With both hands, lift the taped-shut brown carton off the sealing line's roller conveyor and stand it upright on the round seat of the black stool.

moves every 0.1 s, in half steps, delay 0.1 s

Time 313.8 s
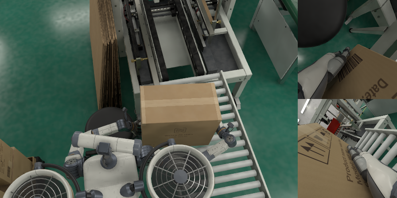C560 R574881439409509540541524588030t556604574i527644597m504654602r483645597l460623585e551890367 L494926441596526513528406479000t562402578i523419605m505416611r487421606l469431591e394896404

Lt504505506
Rm500498501 Lt505506506i500501500l500502499
Rt499500501m500501498 L511488496t505507506
R494500501m500500499 L511484496503506500500t504506505
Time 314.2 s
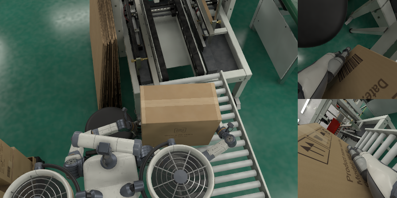C560 R573881440409509541542524588030t556604574i527644597m504653602r483645597l460623585e551890367 L494926442596526514528406480000t563402579i523419605m505416611r487421606l468431591e394896404

R498498499499498502500 L514474495502506501500
R507494501498500509500t499500501 L515458497502504507500t504507505
R516488499500500513500 L518438496503504510500t505507506
R521482499501500516500t501500500l500499501 L518418496503506512500t507509506e524432544
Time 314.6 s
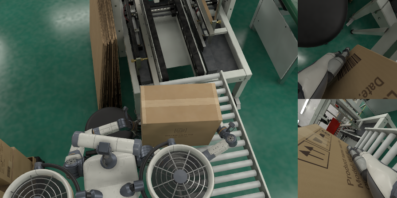C560 R576880440409504541540527588030t555604575i527644597m504653601r482645597l460623584e552888368 L495922441594532513534408481000t560402579i522418606m505416611r487421606l468428592e397893406

R523478500501498518500m500501500l500499501 L517408498502506517500t509510506i501503499l501505499e526402555
R517472501500498520500 L514402498503506520500t510510506i501504498l501506498e529394550
R510466500499500517500t501500500m501499502l501499501 L511406496503506520500t509509506l501507498e534410534
R502460501500500513500r501498503l502498504 L508410493503506515500t511510506l501508498e531430522
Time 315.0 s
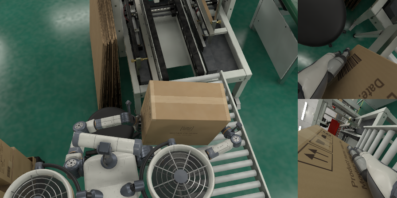C560 R581876440409490541535534587030t555604575i527644596m504655600r482646595l459624583e555882373 L495908442589545513546413482000t561403579i523418605m505416611r487421606l468428592e400876415

R494454501502498507500r501497503 L506416492504506511500t509509506i500504498l501508497e526442515
R482446501502498501500t499500500l501498503 L505422491t510510506i500505498l501508497e516450512
R473438499t501499500r501497503l501499502 L503422490503506502500t510510506l501509497
R466430499t504498500r501497504l501498502 L499424489t511511507
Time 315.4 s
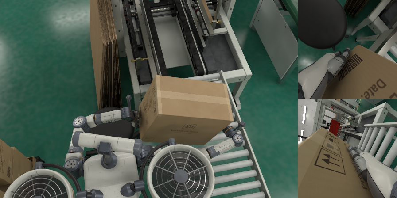C560 R581869440410484541533537587029t550606574i526644596m504655601r482646596l460624585e555881372 L492897442585550513552416482000t562403579i523418605m505416611r487421606l468429591e401868417

R464432500l501499501 L499428489i500506498l501509497
R469444501t505498500 L503440490t512512507l501509497
R473456499r501497504 L507452491l501509497
R477468500t505498500i501499501r502496504l501498502 L512464491l500509498
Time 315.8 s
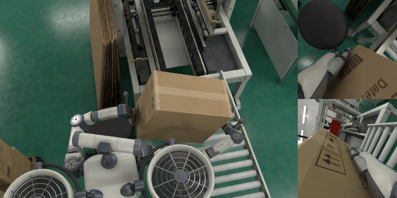C560 R578861440410484541533538587029t551605574i527644596m504655601r482646596l460624584e555881371 L488889442585551513552417482000t563403579i524419605m505416611r487421606l469430591e399864418

Rr502497504 Lt511513507
Ri501498501m500498502r502497504 Ll500510497
R483478499r502496504 Lt512513507i500506499
Rt505498501i500498502r502497504l501498503 Lt513513506
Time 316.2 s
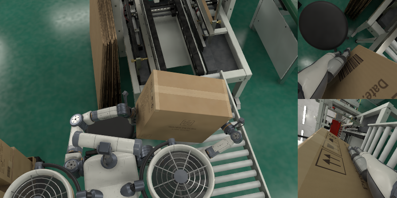C560 R578861440410484541533538587029t552605574i527644596m504654601r482646597l460623584e555882371 L488888442585551513552417482000t563404580i524419605m505416611r487421606l469431591e399864418

R475476503i500499501m501497503r502497503 L512476494l500509497e506480502
R466474512t505498501r502495505 L503472500t513513505i499505499e498468503
R449470524503496492500t505498500m501497503r502492508l501498502 L485466506502504497500l499509497e480462503
R432464536503494492500t505498500r502496503l501498502 L469462514t513512506e472466501
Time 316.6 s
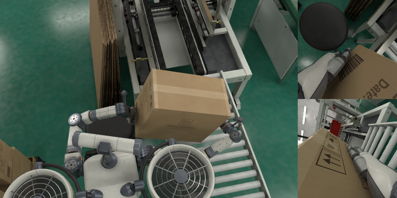C560 R576860441410484541533538587030t556604574i527643596m504653602r482645598l460623585e554882371 L486888443585551513552417482000t563404579i523420605m505416611r487421606l469432591e397862418

R415458548505492494500m501497503r502497502 L452456526501502498500t512512506e462480496
R402456558504492495500i500500501m501497503r503497502 L439450534503500500500e455478493
R395456558504492495500i500501500m501498503r503497502l500499501 L432454533504500498500t514513505
R390460554504492495500i500500501r504497501 L427454529504502498500
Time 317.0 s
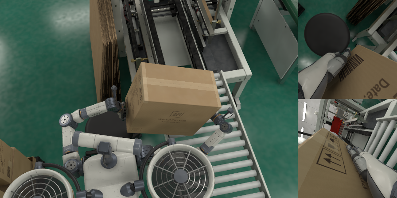C560 R559855454409484537529538588030t558603574i527644596m504653602r481644598l460622586e552887373 L468883451585550517553417484000t562404579i523420605m505416611r487421606l468433591e382859415

R387462542505492494500t501499501r504498500 L425458515504502498500t515513505i500505498e452500483
R382468528505490494500r504496502 L420464502504500498500l499507498e443502476
R379474513504490495500i500500499r502497501 L417472486504500501500t516513505i500504498l499506498
R375482502504490495500i500499500r501498501 L414474477504498501500
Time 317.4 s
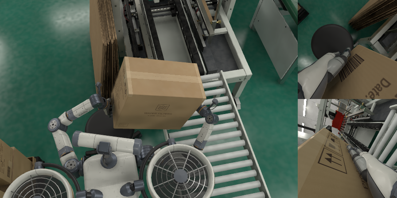C560 R538852461407484532525538589030t557604574i527644596m504653602r484644597l460622585e550891373 L447880453584550521553417486000t562404579i523420605m505416611r487421606l468434591e367861408

R372486495505492494500r500499500 L409478470506498499500l500505498
R372490492505490494500r500499502l501500501 L410484469506500499500t514513506i499504499
R375500495503490492500m502498502 L415494472507500501500l499505499
R381512497503492492500i500501500r499499502 L422506477506500502500
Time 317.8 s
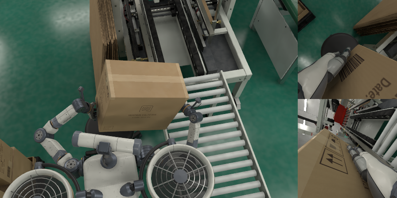C560 R517853461405483527520537591029t556604574i527643596m504653602r484644597l460623585e547895371 L427881448583549525554416488000t562403579i523420604m505416611r487421606l468433591e354864398

R386526500503492492500i500500501r499498502l500500499 L425520483506502502500l499505499
R392538505502494491500r499498503l500499500 L431532492507502501500l499504499
R394548509502494491500t503498500 L437544497507502501500t514513506
R399554510501494493500l500500499 L440550499507502501500t514513506i500504499
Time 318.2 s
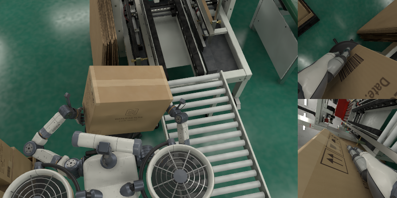C560 R494864463404484522515536592029t555604574i527644597m505653602r483644598l460622587e543899370 L405893446582549530554416490000t562403578i523419605m505416611r487421606l467433591e341868376

R405554508501494493500t503498500r500498503 L447550500509504502500t514513507
R414554507t504498500l500501498 L453548502509504502500t513513507
R428548502502496491500t506498500m500498502r499498503l500501498 L468542503509504502500t514513507
R443544499t507498500r499499502l500501498 L485538503510504500500t514514507i501505499
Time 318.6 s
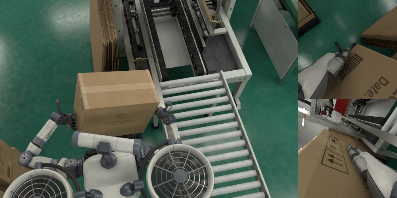C560 R478879466403485519513535593029t556604574i527643597m505653603r482644598l460622587e539903372 L391909445582548532553416491000t561402578i523419605m505416611r487421606l467432591e338870365

R458538495502498491500m500499501r500500501l500501497 L500536503t515514507i501506499l499504498
R468534493501500488500t501499501l500502496 L509534502508506499500t514513507e501506498
R470526490504500485500r501500500l500502495 L515532504511506496500e501506498
R469518488503500482500t499500501r501499501l500503495 L515534504513508493500l499503499
